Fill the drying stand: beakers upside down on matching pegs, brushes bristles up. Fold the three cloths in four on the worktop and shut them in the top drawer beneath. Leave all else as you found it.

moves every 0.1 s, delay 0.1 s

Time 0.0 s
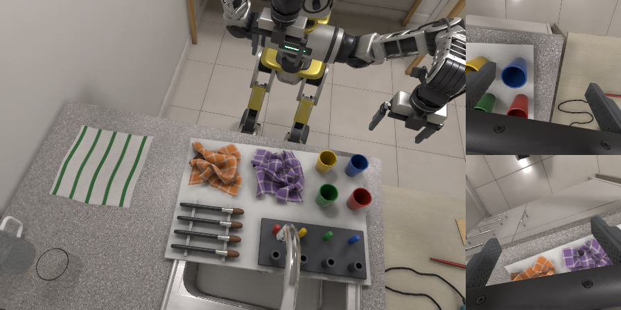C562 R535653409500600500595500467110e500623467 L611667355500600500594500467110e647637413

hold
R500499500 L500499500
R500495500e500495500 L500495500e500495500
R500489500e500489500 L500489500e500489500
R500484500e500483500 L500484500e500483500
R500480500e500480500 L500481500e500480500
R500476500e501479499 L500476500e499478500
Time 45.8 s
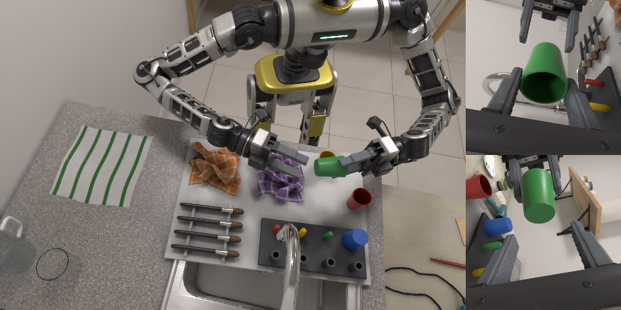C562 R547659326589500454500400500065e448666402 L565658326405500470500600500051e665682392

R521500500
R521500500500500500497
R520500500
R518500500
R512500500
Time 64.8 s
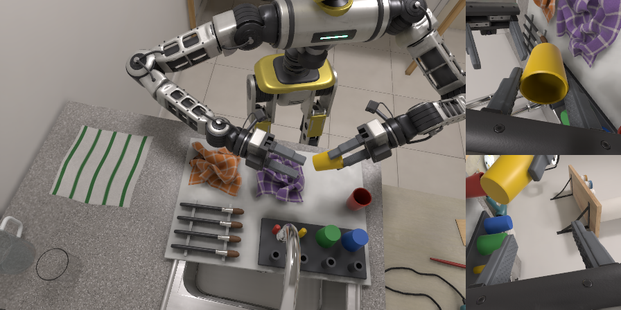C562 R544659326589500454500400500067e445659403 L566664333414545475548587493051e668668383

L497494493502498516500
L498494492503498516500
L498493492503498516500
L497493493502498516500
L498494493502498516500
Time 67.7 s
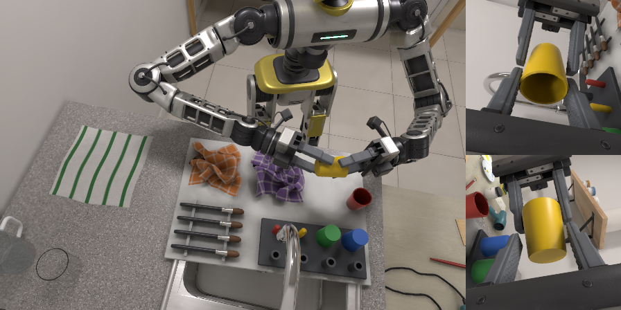C562 R561659327589500454500400500054e449656388 L565659326405500470500600499051e661686393

R500500500500500500497
R500500500500500500497
R500500500500500500497
R500500500500500500497
hold
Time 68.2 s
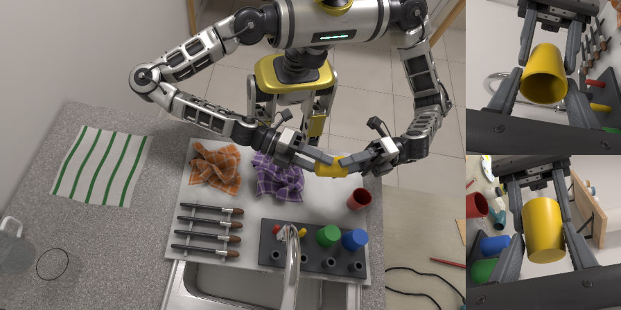C562 R561659327589500454500400500046e449656388 L565659326405500470500600499051e661686393

R501500500500500500497
hold
hold
R500501501500499500497
hold
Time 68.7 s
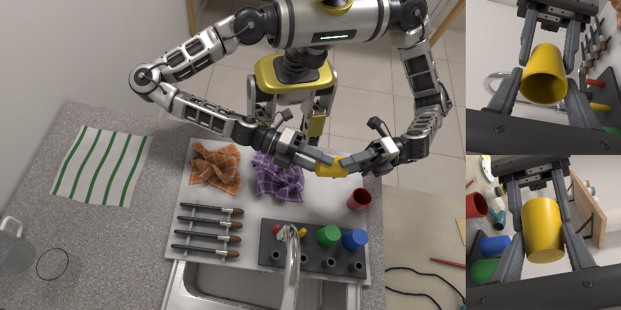C562 R561659327589500454500400500045e449656388 L565659326405500470500600499051e661686393

hold
hold
L499499500500500500522
hold
hold
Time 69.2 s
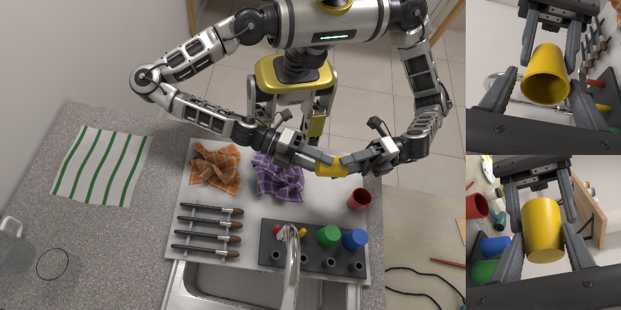C562 R561659327589500454500400500045e449657388 L564658326405500470500600499073e661685392

hold
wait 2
L504500500
L509500500
L515500500
L521501500
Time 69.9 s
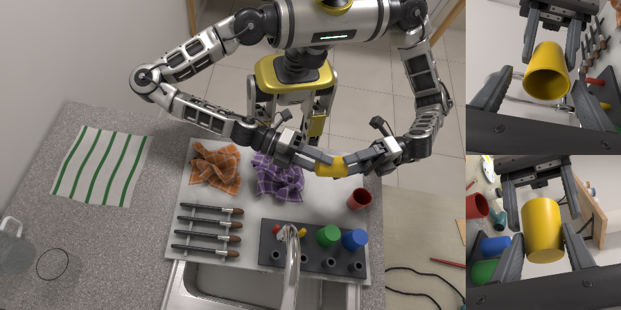C562 R561659327589500454500400500045e449657388 L568658326405500470500600499073e663686394

L526501500
L528501500500500499500e516496511
L525501499500501496500e516491506
L519502499499501493500e514488502
R500500499500500501500 L512504499498501489500
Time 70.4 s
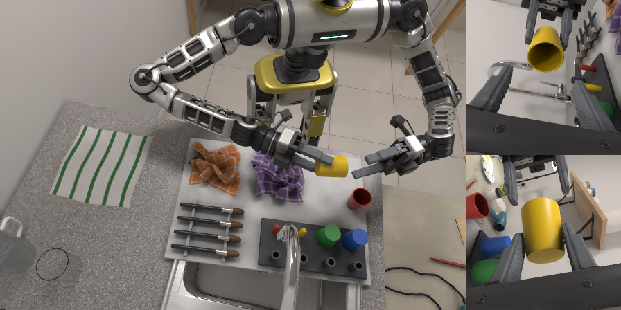C562 R561659327589500454500400500045e449657389 L581659327405505471506600499073e670682399

R500501498499500503500 L507505500498502486500
R499503496499499506500 L505505499498502484500
R499504495499498509500 L505505499498502484500
R498504493498498511500 L504505499498502485500
R498505493498498511500 L504504499498502487500
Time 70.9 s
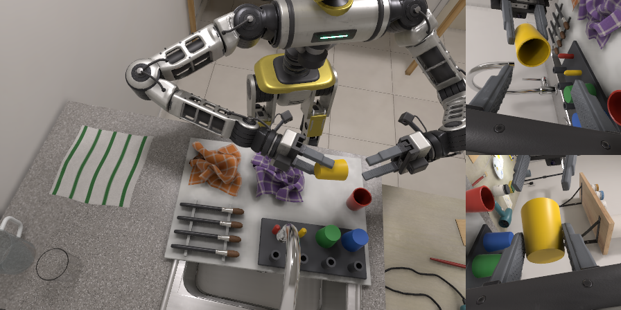C562 R561660325589510456512401503045e449647384 L584662327409531474533594496073e675672394

R498506493498498511500 L504504499498502487500
R498506493498498512500 L504504499498502486500
R497506492498498513500 L504504499498502486500
R496506491498498514500 L504505500498502485500
R496507490498498515500 L505505499498502484500
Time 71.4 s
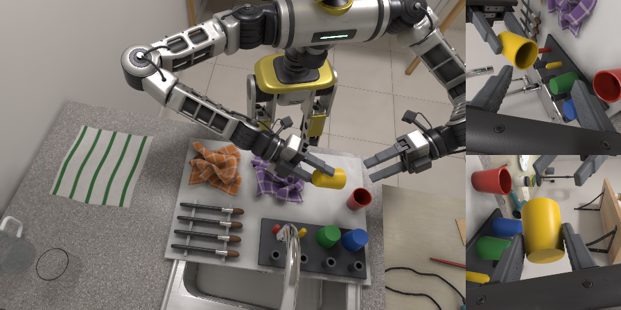C562 R560664321587528459534406509045e452630379 L586664326419553476557582492073e675664388

R496507490497497515500 L506504499498502483500
R496507490497497515500 L507504499497502483500
R496507491498498515500 L506504498497502484500
R496506490498498515500e517469492 L506504498498502484500
R496506490497498515500e516476493 L507504499498502483500
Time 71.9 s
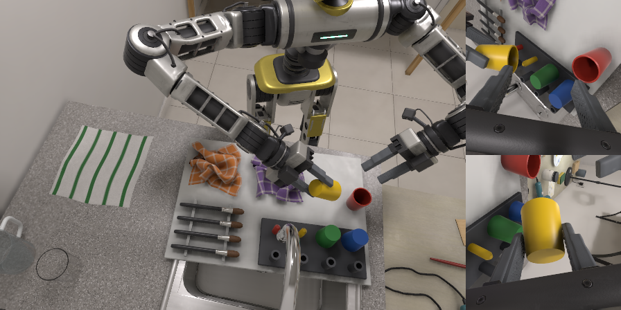C562 R558667315578548460558420517045e460612374 L590666325438575477579560487073e673655382

R495506490497498515500 L506504499498502483500
R496506491498497515500 L506503499498502484500
R496505490498497515500e515485493 L507503498497502484500
R495506490497498515500e514489493 L507503498497502484500
R495505490497498515500e513491492 L507503499498502483500
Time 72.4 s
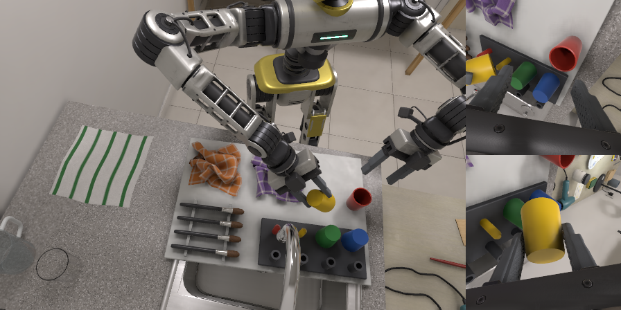C562 R556671310564566460577441524045e468604371 L594668325464590476593533483073e668647376

R495505490498497515500e512494492 L507502499498502483500
R495506491498497515500e512496492 L507502498498502484500
R496506491497498514500e512498491 L507502498498502486500
R496505490497498514500e511499491 L505501499498502488500
R495505490498497515500e511501490 L504501499499501491500
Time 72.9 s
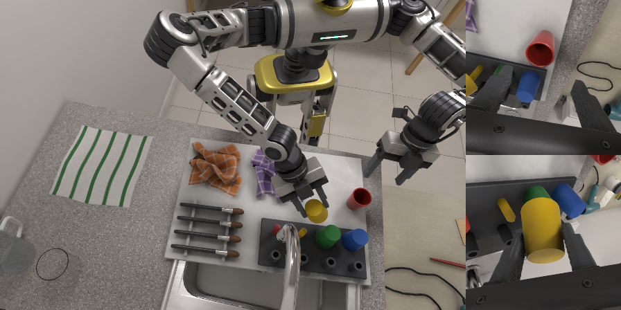C562 R553674305546578458588465531045e475602367 L597669324489596475598505479073e663640371

R495505490498497515500e511502490 L502501500499501494500
R495505490497498515500e511502490
R495504491497498514500e511503491
R495504491498498513500e510504491
R496504493498498511500e507506492
